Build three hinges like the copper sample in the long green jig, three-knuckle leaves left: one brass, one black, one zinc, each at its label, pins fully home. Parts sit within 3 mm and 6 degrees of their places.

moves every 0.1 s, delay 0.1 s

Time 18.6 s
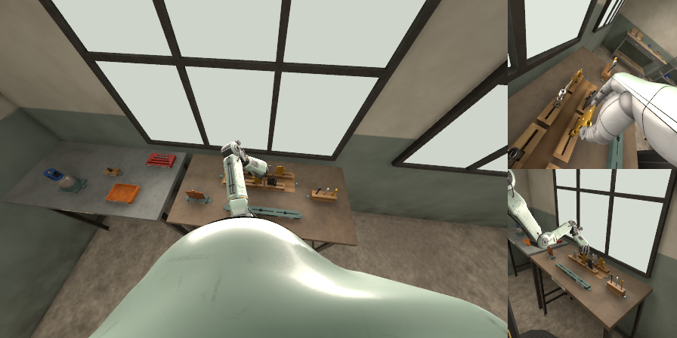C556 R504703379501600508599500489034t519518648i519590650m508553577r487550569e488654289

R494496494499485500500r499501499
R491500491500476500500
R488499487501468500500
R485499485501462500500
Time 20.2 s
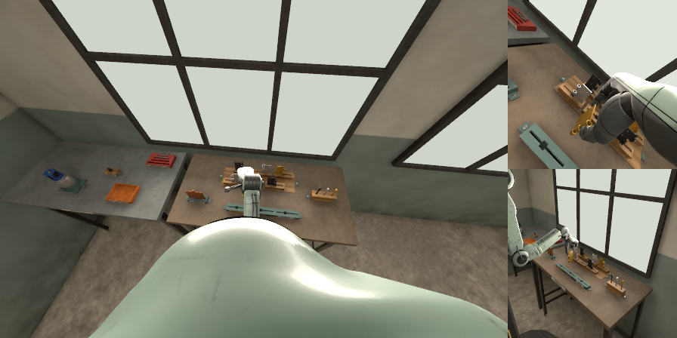C556 R483700358494600499480500598034t519518648i519590650m508554576r486551567e496665247

R486500487499464500500
R485500487499462501500
R483500485499459501500
R483500483499458501500
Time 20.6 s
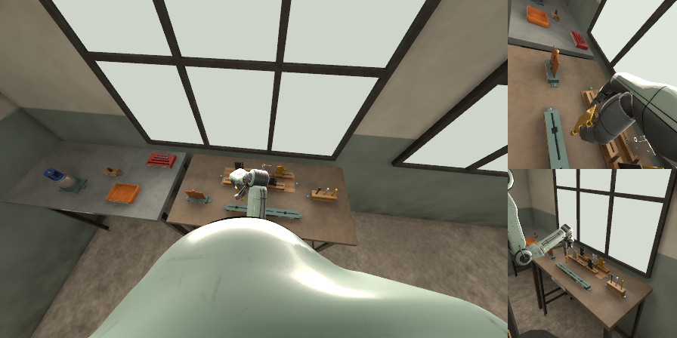C556 R476700352496600496431500573034t519518648i519590650m508554576r486551567e497664253

R485500482499462501500
R487501482498469500500t499508499i502492499
R490504484498478500500
R494508488499486500500
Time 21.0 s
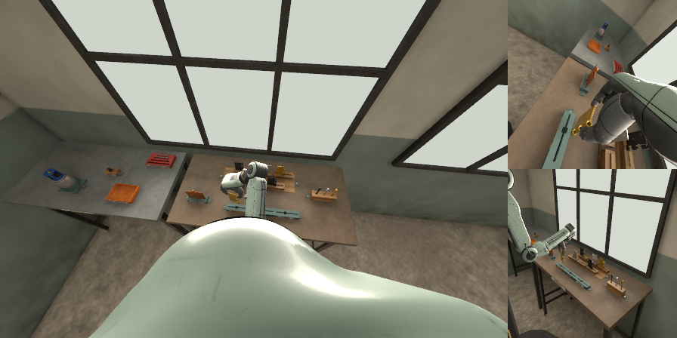C556 R470701344499600495403501524034t519518648i519590650m508554576r486551567e497663261

R497513491
R499513494499498500500
R500507498
hold
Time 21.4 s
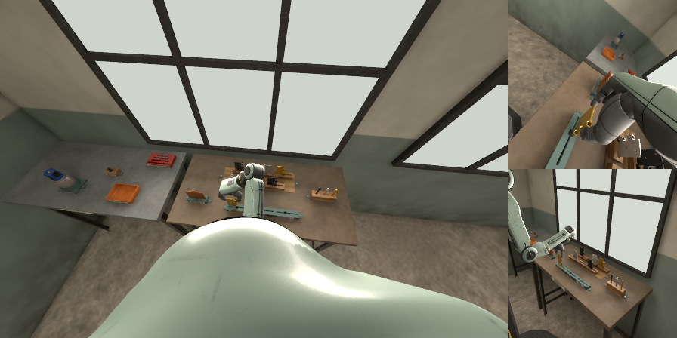C556 R468706340500600494401501511034t518519648i520590650m508554576r486551567e497663261

hold
hold
Rt501508500i500492499
hold
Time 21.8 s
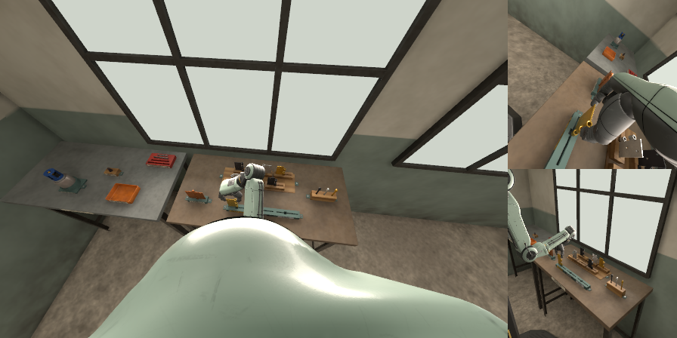C556 R468706340500600494401501511034t518519648i520590650m508554576r486551567e497663261

hold
hold
hold
R499500500500501500500
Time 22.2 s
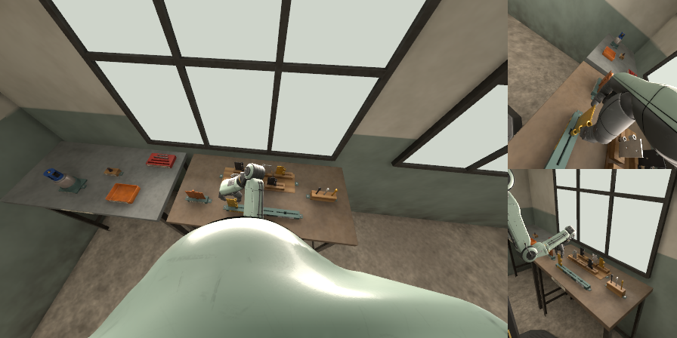C556 R468706340500600494401501511034t518519649i519590650m508554576r486551567e497663261

R499500500500502500500t502508499
R500500499500502500500
R500500499500502500500
R500501500
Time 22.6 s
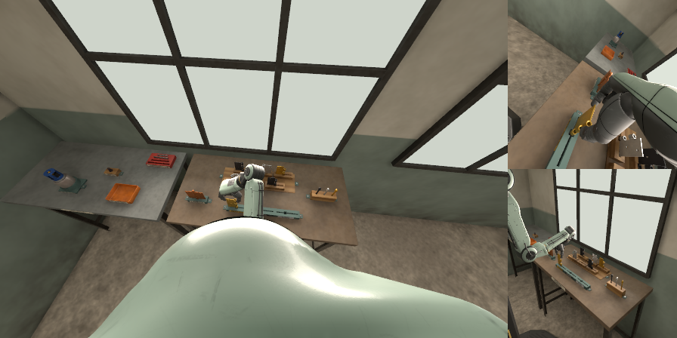C556 R468706340500600494401501514034t519519649i519590650m508554576r486551567e497663260

R500502500
R500504500
hold
hold
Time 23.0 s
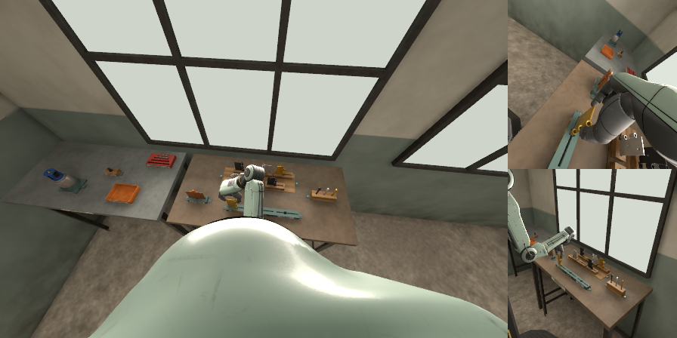C556 R468707340500600494401501515034t520519649i519590650m508554576r486551567e497664260

hold
hold
R500497500
R500494500
R500495500
